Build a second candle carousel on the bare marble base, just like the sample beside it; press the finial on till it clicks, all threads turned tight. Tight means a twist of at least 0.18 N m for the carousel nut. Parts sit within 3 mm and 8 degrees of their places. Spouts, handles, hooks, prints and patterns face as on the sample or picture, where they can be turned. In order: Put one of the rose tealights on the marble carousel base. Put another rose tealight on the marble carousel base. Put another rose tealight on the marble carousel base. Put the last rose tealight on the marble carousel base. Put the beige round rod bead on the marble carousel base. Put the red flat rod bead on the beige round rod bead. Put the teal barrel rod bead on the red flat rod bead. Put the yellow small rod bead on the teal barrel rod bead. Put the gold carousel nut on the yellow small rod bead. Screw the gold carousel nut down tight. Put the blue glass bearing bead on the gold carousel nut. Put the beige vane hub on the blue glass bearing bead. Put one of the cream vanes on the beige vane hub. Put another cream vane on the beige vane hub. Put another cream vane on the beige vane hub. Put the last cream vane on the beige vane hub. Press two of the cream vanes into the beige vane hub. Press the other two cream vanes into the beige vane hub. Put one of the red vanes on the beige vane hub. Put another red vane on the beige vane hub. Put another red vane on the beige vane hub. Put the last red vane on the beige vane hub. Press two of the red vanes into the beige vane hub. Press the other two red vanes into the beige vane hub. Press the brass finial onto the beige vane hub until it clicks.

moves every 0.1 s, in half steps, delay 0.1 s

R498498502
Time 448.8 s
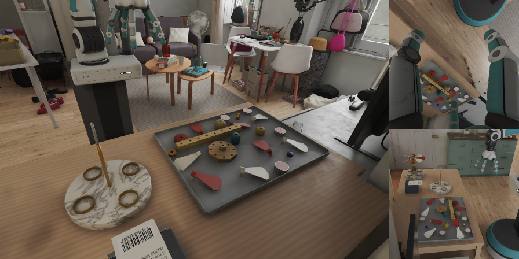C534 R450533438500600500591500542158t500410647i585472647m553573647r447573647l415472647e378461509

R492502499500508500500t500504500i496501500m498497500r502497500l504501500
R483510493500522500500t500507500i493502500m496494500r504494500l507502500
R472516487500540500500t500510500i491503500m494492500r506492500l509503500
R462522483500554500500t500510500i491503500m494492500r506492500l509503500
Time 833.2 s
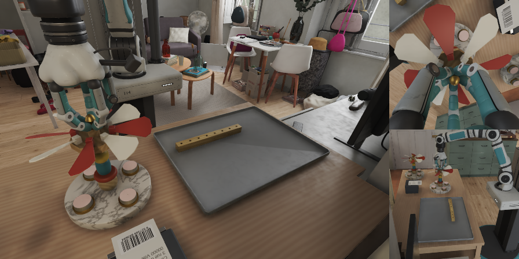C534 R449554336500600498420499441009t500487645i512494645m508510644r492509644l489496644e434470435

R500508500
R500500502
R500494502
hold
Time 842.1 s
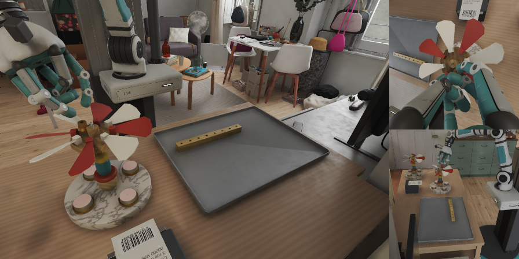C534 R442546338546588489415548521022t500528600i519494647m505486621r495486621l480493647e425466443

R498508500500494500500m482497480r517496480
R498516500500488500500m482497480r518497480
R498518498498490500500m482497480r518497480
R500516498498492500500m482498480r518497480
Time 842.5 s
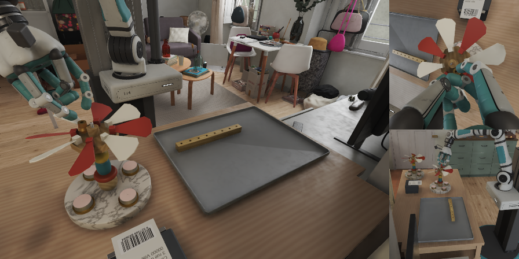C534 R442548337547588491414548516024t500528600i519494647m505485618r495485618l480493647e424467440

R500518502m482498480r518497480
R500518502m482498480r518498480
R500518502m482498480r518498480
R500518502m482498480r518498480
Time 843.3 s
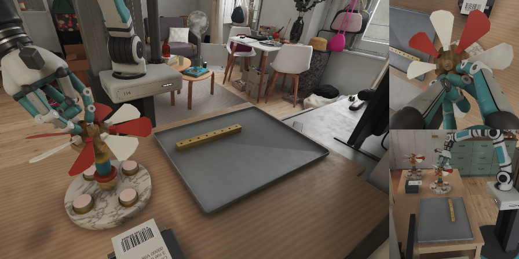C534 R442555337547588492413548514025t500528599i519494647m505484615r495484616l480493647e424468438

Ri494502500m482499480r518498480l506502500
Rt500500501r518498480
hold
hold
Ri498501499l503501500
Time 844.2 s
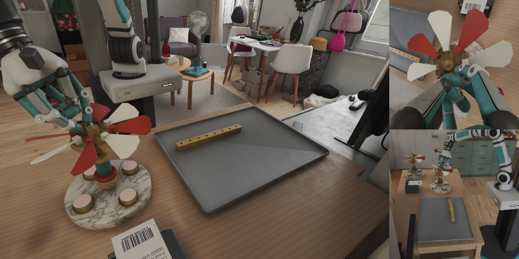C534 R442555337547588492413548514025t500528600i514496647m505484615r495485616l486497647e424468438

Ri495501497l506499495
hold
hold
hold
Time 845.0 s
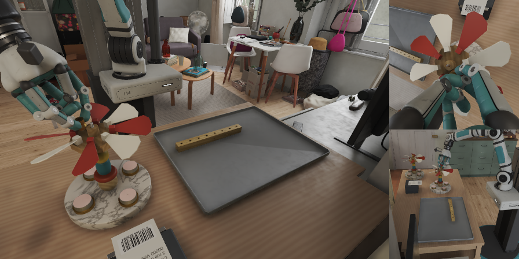C534 R442552337547588492413548514025t500528600i515496646m505484615r495485616l487496645e424468439

R499462504
R500462502
R500476502
hold
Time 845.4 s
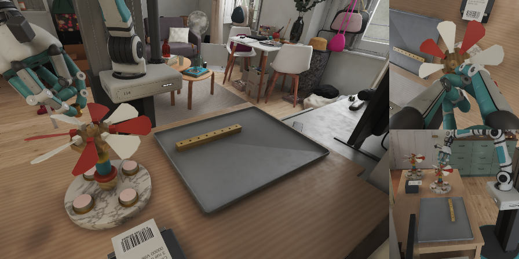C534 R442545337547588492413548514025t500528600i515496646m505484615r495485616l487496645e424467441

R498498502
hold
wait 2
R520498512495496505500
R543498521490492512500
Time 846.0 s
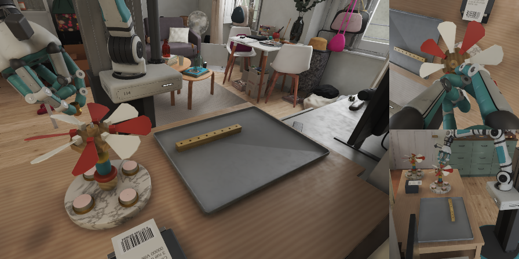C534 R442545337547588492413548514025t500529600i515496646m505484615r495485616l487496645e424467441

R566498531485488520500
R581500538482484523500
R588504541482482525500
R590508542481482527500
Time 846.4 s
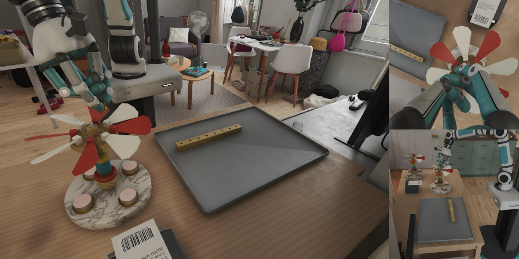C534 R455545343536592486407536501025t500528600i515496646m505484615r495485616l487496645e429464450

R591512540483482528500
R591516540483482528500
R589524537483482530500
R587528535485480530500
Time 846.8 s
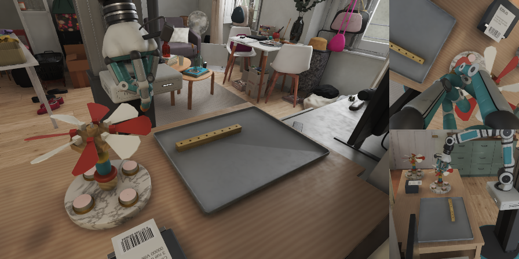C534 R475548351518596477402515484025t500529600i514496646m505484615r495485616l487496645e433462459

R584536530487480528500
R582544528489482529500
R581550524489482531500
R578554521489482531500
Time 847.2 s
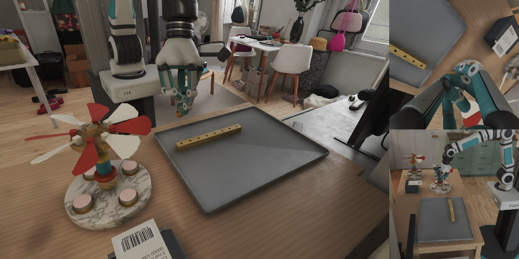C534 R494557358499595469405490470025t500528600i514496646m505484615r495484616l487496645e440463456

R574558519491482531500
R572560518491482531500
R574562517493482531500
R574562519494482534500
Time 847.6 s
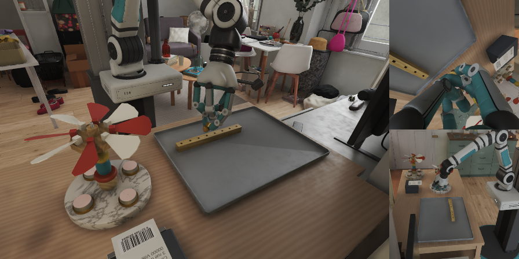C534 R511570362481590460416464459025t500529600i514496646m505484615r495485616l487496645e455469449

R574560519494484534500
R574560519495484532500
R568560520495484532500
R560562518497486532500
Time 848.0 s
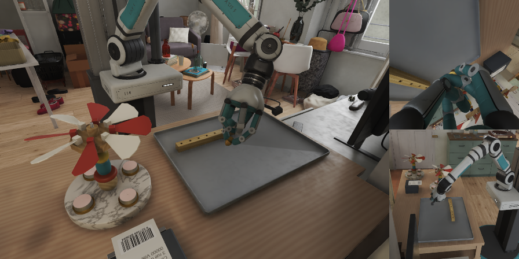C534 R528583366465581453434443451025t500529600i514496646m505484615r495484616l487496645e476481443

R540554513498490526500
R521544508499492518500
R506522503
R498506502500498502500
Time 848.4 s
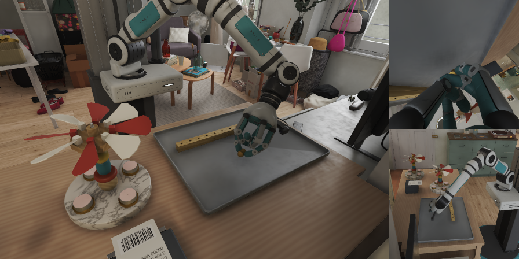C534 R537596368453572448451430448025t500529600i514496646m505484615r495485616l487496645e490495440

hold
hold
hold
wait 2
R496496499
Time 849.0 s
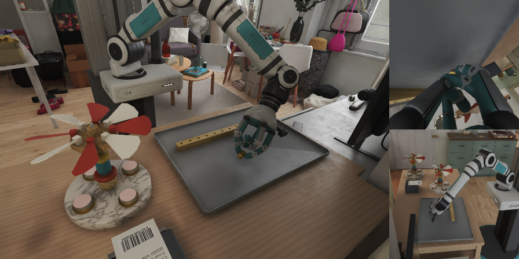C534 R537597368453571448452430447025t500528600i514496646m505484615r495484616l487496645e491496440

hold
hold
R498498500
hold
R498502500
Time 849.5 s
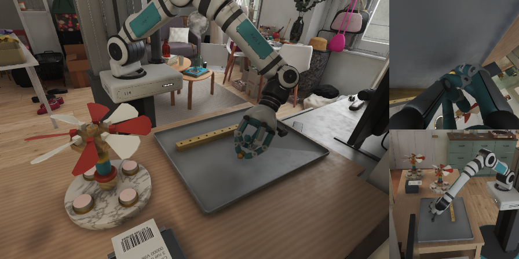C534 R537596368453571448452430447025t500529599i514496646m505484615r495484616l487496645e491496440

R498512502
R498516502
R498514502
R498508500
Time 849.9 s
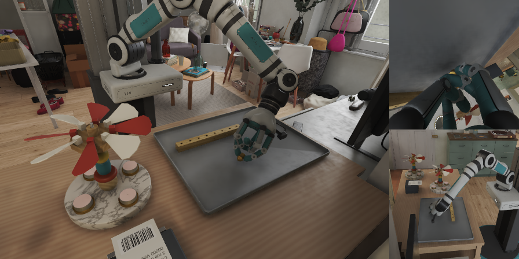C534 R537599368453571448452430447025t500528600i514496646m505484615r495484616l487496645e492497440

R496504499
hold
R498500502
hold
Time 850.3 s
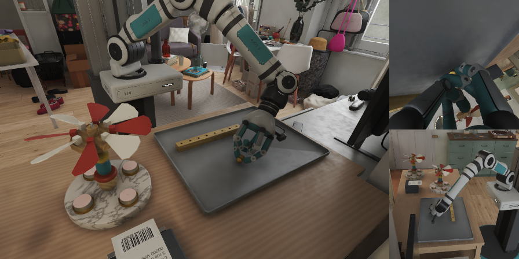C534 R537601368453571448452430447025t500529599i514496646m505484615r495484616l487496645e492498440

hold
hold
Ri510497500m483499480l488496500
Ri512496500
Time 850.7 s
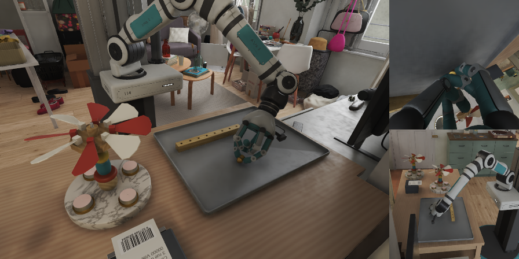C534 R537601368453571448452430447025t500529600i515496646m505484615r495484616l487496645e492498440

Ri512496499l488496499
Ri504499501r517498480l494498501
Ri498500501l500500502
Ri496501501m483499480l503501502
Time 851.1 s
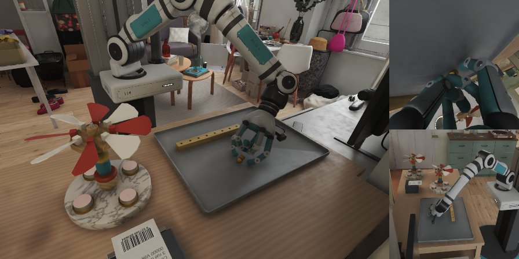C534 R537601368453571448452430447025t500529599i525492646m505484615r495484615l475492645e492498440

Ri495501500
Rm483499480r517499480
Ri499500500
hold
Rm483499480r517499480
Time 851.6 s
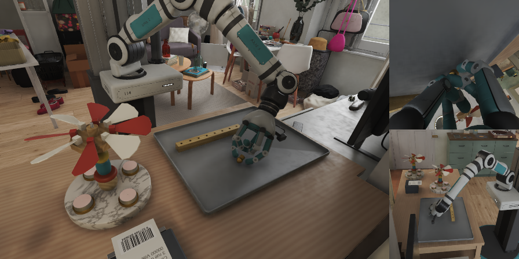C534 R537601368453571448452430447025t500529599i521493647m505484614r495485615l478493646e492498440

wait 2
R496494499505500493500
R494490497512500488500
R493488495521500483500
R493488495526500478500
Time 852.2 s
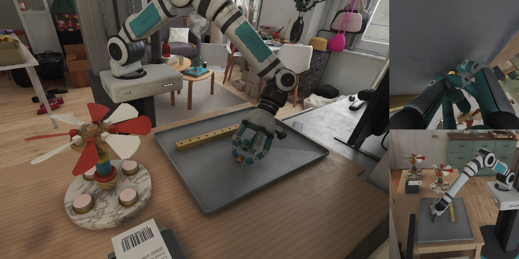C534 R537600368456575451449434444025t500529599i521493647m505484614r495485615l478493646e490496439

R493486495527500474500m483499480
R493486495527502472500
R493490495529502474500
R493494495529500474500
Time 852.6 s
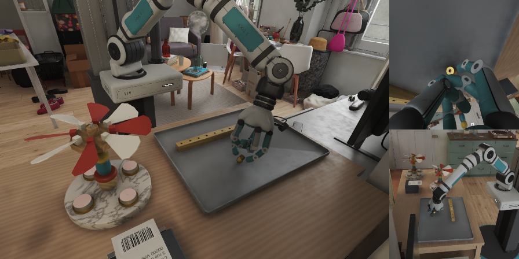C534 R537598367473592470438460433025t500529599i521493647m505484614r495485615l478493646e480488436

R493496495529500474500
R493496495529500474500
R493498495527500474500
R493500495527500474500
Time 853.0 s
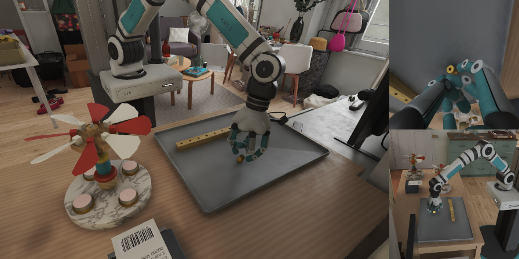C534 R536598367489599489433484427025t500529599i521493647m505484614r495485615l478493646e475486432

R491500494529500474500
R491500494529500474500
R493500495529500474500
R493500495529500474500r517499480
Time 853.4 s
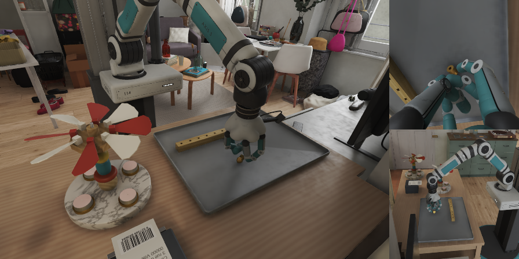C534 R535598366511599512433516427025t500529599i521493647m505484614r495485614l478493646e469487425

R493502495529500472500
R492502497527500472500
R492502497527500474500
R494502497528500476500
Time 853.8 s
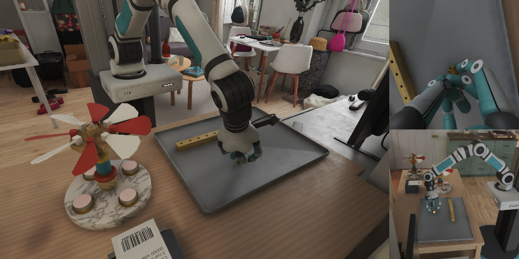C534 R535599365528591530438541433025t500529599i521493647m505484614r495485614l478493646e466491419

R494504497528500476500
R494504497524500476500
R494500497519500481500
R494500499514500488500
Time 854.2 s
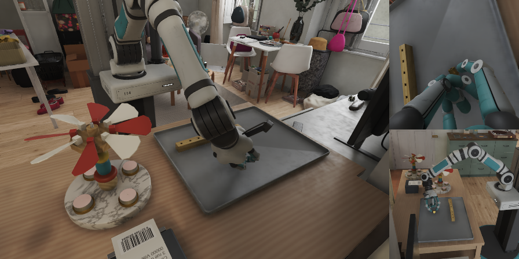C534 R535599365543577547448564443025t500529598i521493647m505484614r495485614l478493646e464497411

R498498500507500493500
hold
R498498502
hold
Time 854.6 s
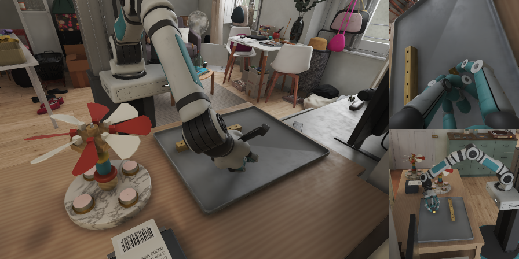C534 R535599365548571552452570448025t500529598i521493647m505484614r495485614l478493646e463500408

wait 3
R499500504
hold
R498498502
hold
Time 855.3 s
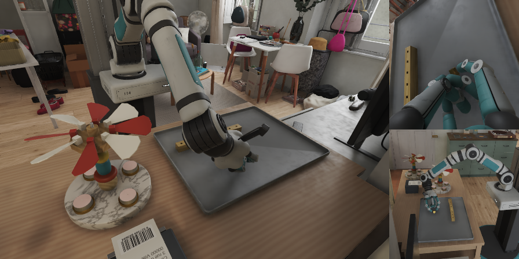C534 R535599365547571552452570447025t500529599i521493647m505484614r495485614l478493646e464500408

hold
R498506500
R498512500
R498512500
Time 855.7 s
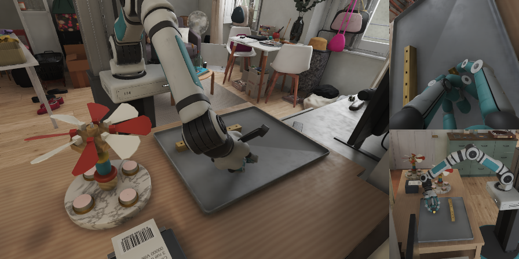C534 R535601365547571552452570448025t500529598i521493647m505484614r495485614l478493646e464501408

R498508500
R498506500
R498504502
hold
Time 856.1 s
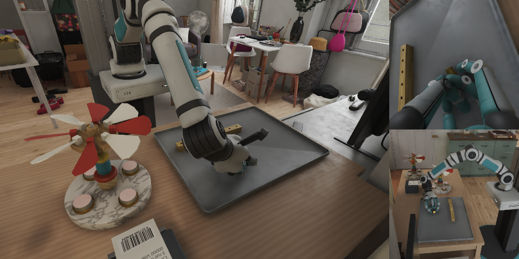C534 R535603365547571552452570447025t500529598i521493647m505484614r495485614l478493646e464502407

hold
R498498500
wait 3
Ri495502500l506502501
hold
hold
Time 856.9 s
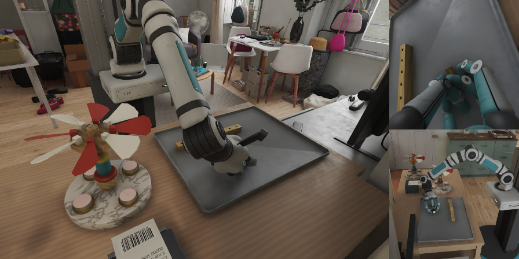C534 R535603365547571552452570447025t500529598i518494647m505484614r495485614l482494647e464502407

Ri494502499l504502499
Ri493503499l505502499
Ri493503498l506503498
Ri493503497l507504497
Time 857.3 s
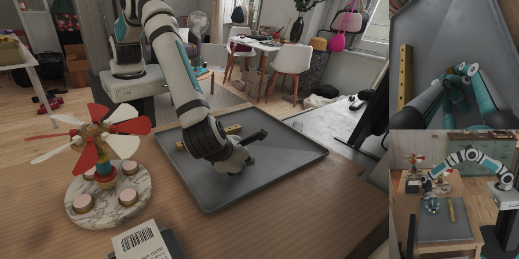C534 R535603364548571552452570447025t500529598i515495648m505484614r495485614l483494648e464502407

Ri493503496l508504496
Ri494503495l508504494
Ri495503494l509504493
Rl509503493
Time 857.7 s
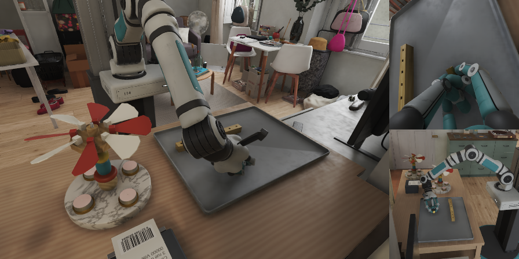C534 R535603365548571552452570448025t500529598i515496647m505484614r495485614l484496647e464502407

Ri495501495
R498498502i494500497l508500496
R498490502493500505500
R500482502486500512500
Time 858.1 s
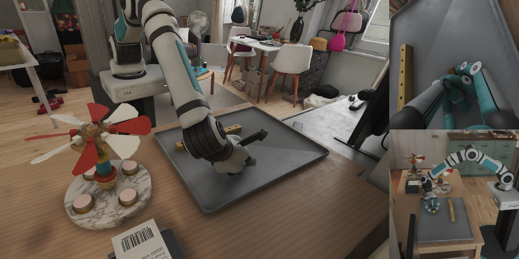C534 R535602365546573551451569446025t500529598i517496645m505484614r495485614l486496644e464501408

R499480504481500519500
R499482504476500522500
R502484502474500524500
R502488502472500524500
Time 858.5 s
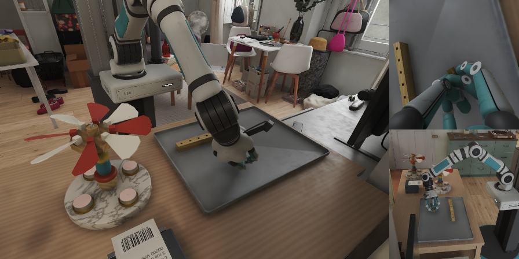C534 R534600365536585539443553437025t500529598i517496645m505484614r495485614l486496644e465495413

R501492504472500524500
R501494504473500526500
R501494504473500526500
R501494504472500524500
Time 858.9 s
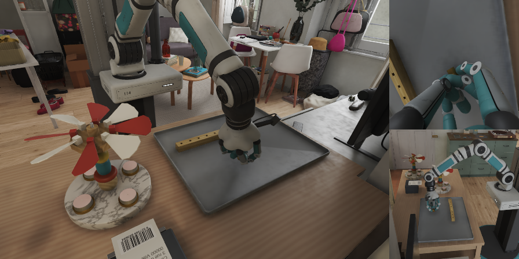C534 R535599365518596520435527429025t500529598i517496645m505484614r495485614l486496645e468489421

R501496504474500524500
R501496504473500526500
R501496504471500526500
R501496504472500524500
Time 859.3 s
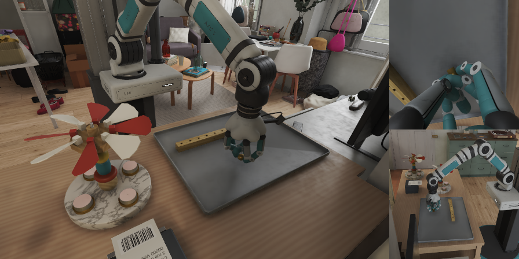C534 R535598365497600497433496426025t500529598i517496645m505484614r495485614l486496645e473486430

R501498504474500524500
R501498504473500526500
R501498504473500526500
R501498506474500524500
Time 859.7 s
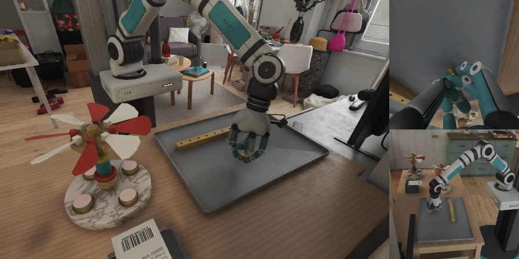C534 R535598365481596479435472429025t500529598i517496645m505484614r495485614l486496645e477487433

R501498504472500524500
R501498504472500524500
R501500504473500526500
R501500504473500526500
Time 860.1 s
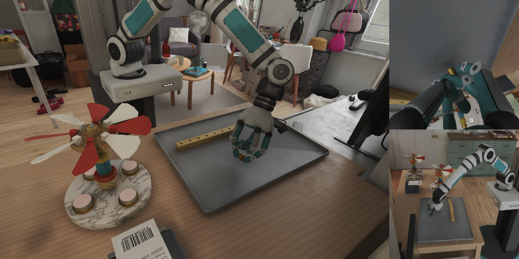C534 R536598365464584460443446438025t500529598i517496645m505484614r495485614l486496645e484491437

R499502504474500524500
R499502504476500520500
R499500504481500517500
R500498502486500512500
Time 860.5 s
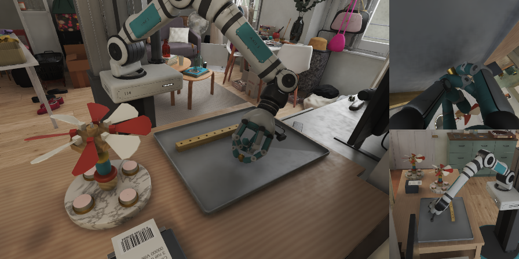C534 R536598366451568446454427450025t500529598i517496645m505484614r495485614l486496645e491497439

hold
R498498502
R496498501500500500500
hold
hold
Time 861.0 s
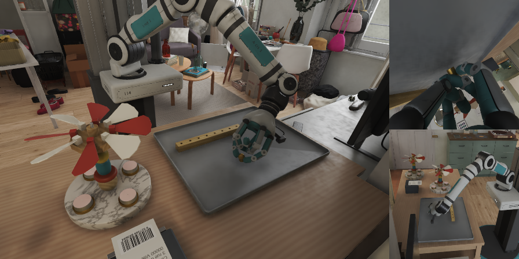C534 R536598366448564443457423453025t500529598i517496645m505484614r495485614l486496645e494500440

hold
hold
R496498499
hold
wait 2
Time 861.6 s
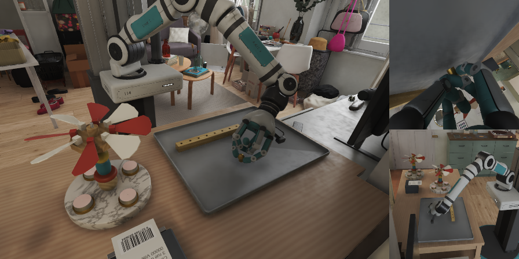C534 R536598366448564443457423453025t500529598i517496645m505484614r495485614l486496645e493500440

hold
R498504502498500502500
R498508502497500504500
R498508500
R498504500
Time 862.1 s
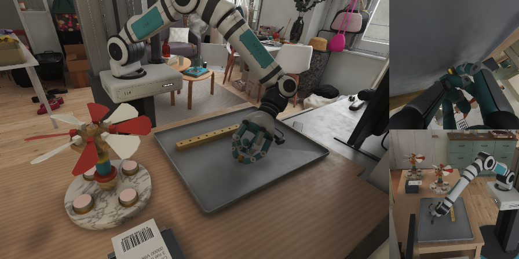C534 R536599366447562443458422454025t500529598i517496645m505484614r495485614l486496645e494501440

R498502502
R499500504
R501500504
R502500502
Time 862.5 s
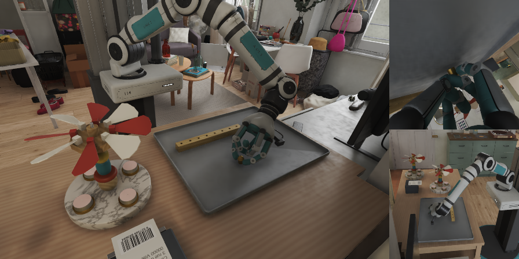C534 R536600366447562442458422454025t500529598i517496645m505484614r495485614l487496644e495501440

hold
R498498502
hold
hold
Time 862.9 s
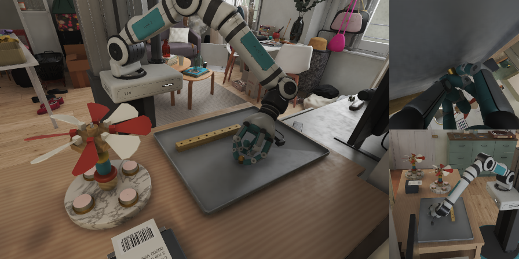C534 R536601366447562442458422454025t500529598i517496645m505484614r495485614l487496644e495502440

Ri507498500l490497499
Ri511496499l488496499
Ri512496499l488496499
Ri505498501l493497501
